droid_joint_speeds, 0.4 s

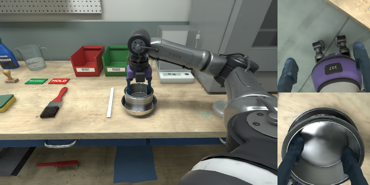R joints 73 73 -60 114 -94 104 -101, 426 -398 74, 7 -7 -100, -64 -77 0, 69. L joints 146 -2 -120 61 -29 98 -128, 445 -9 341, 0 0 -100, 0 -100 0, 100. Torso joints 165. Camera 102 -64 393, 58 -59 -56, -72 -70 0

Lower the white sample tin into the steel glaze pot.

[-0.05, 0.01, -0.02, 0.01, -0.03, -0.05, 0.00, 0.15, -0.01, -0.01, 0.00, -0.01, 0.00, 0.00, 0.00, 0.00, 0.000]
